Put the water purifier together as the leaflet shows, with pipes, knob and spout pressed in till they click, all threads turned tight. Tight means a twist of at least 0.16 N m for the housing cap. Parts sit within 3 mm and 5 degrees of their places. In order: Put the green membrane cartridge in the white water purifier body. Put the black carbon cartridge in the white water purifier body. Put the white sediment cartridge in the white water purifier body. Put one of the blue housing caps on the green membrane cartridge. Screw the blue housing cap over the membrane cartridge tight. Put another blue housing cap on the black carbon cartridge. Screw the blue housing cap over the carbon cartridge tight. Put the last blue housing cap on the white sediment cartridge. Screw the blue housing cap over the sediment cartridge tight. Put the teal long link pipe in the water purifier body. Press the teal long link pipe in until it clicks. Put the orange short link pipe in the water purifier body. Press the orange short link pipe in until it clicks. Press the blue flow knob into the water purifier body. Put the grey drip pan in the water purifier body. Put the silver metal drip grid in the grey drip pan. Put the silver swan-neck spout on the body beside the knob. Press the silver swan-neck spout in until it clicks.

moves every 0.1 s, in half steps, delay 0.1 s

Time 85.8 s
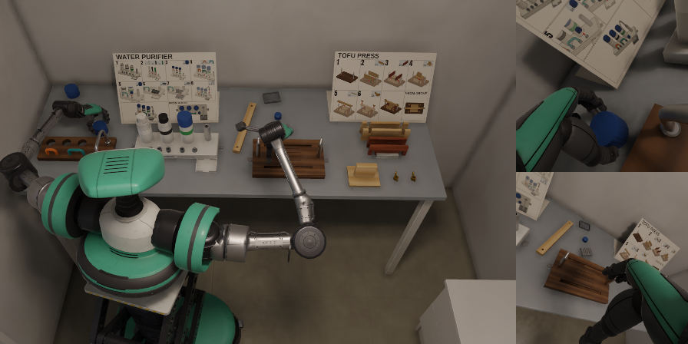C554 R517803499500600500526500596096t515488623i521606624m504606625r487607622l472604602e540793406 L337870583500600501448501414056t515489625i524417626m506420625r490460566l479461559e305814482

Li500504500
Li500504500
Li500505500
Li500506500
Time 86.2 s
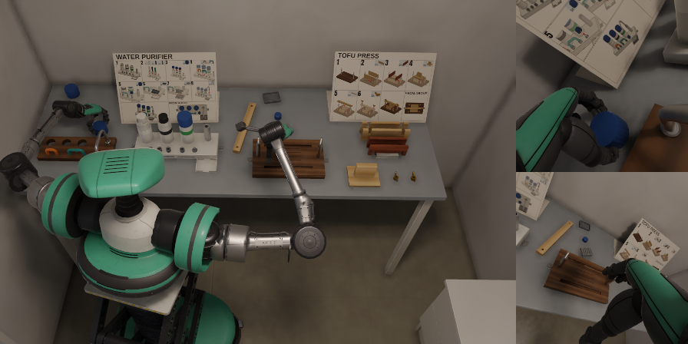C554 R517803499500600500526500596096t515488623i521606624m504606625r487607622l472604602e540793406 L337870583500600501448501414056t515491625i524421626m507420625r490460566l479461559e305814482

Lt500496500i500502500m499502500
Lt501488499i499503499m499505499r500499498l500500498
Lt501481498i499505498m499508498r500500497
L500490500500498500500t501483498i499507498l501500497
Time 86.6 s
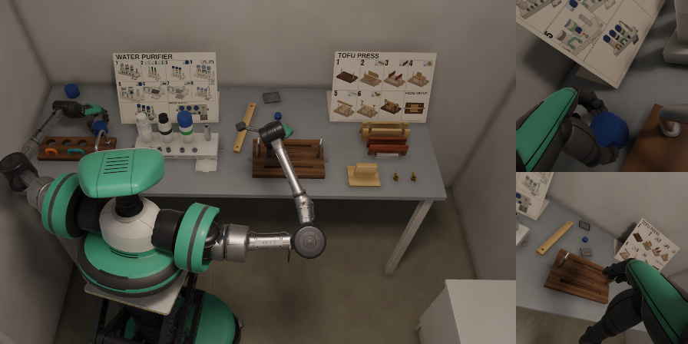C554 R517803499500600500526500596096t515488623i521606624m504606625r487607622l472604602e540793406 L337870583500600501448501414053t515489624i524422626m506421625r490460565l479461558e305814482

L500472500500496500500t501483498i499511498m500509498r500500497
L504438499500492500500i499511499r500500497l501499497
L513404498500484500500r500500497
L525380495500476500500i499510499m500508499r500500497l500500498
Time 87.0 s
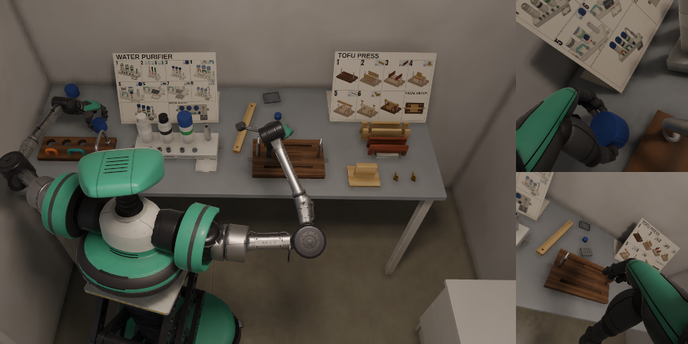C554 R517803499500600500526500596096t515488623i521606624m504606625r487607622l472604602e540793406 L337862583500600501452501412051t515488624i524422625m506422625r490460562l479460555e304813482

L543378490500472500500r500500497l500500498
L560388487499470502500
L580402485499472502500
L596416481499472502500r499499498l500499499
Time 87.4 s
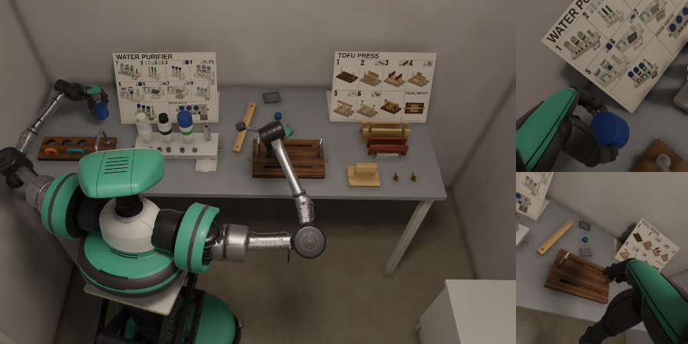C554 R517803499500600500526500596096t515488623i521606624m504606625r487607622l472604602e540793406 L347839581500600501470501405051t515488624i524422625m506422625r491460558l479460553e303807482

L607432478498474499500
L614444476498474499500
L618452476500476500500t500483498r500499499l500499499e562494559
L620456476500476500500e570490559
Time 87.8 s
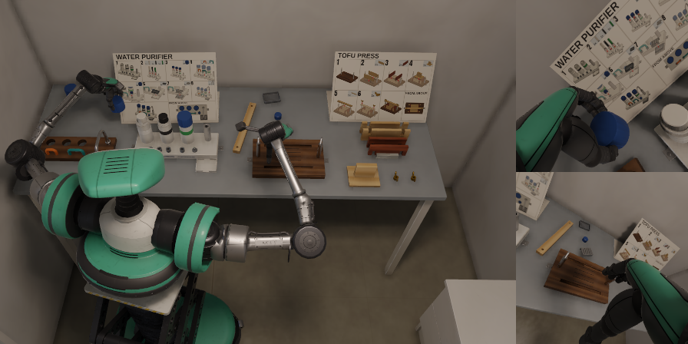C554 R517803499500600500526500596096t515488623i521606624m504606625r487607622l472604602e540793406 L368826576500600501487501401051t515488624i524422625m506422625r490459557l479459552e311807491

L620458476500476500500
L623462475498474499500r500498499
L623470475498470501500
L616492475499468502500
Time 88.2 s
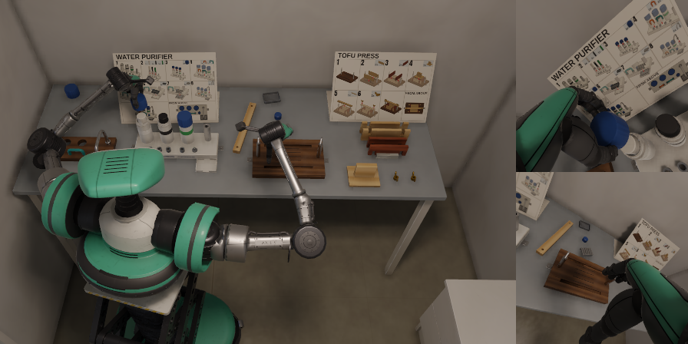C554 R517803499500600500526500596096t515488623i521606624m504606625r487607622l472604602e540793406 L393818572501600500505500400051t514488624i524422625m506422625r490458556l478458551e326805502

L605530478499468502500
L574544485500476500500
L536530492500488500500
hold
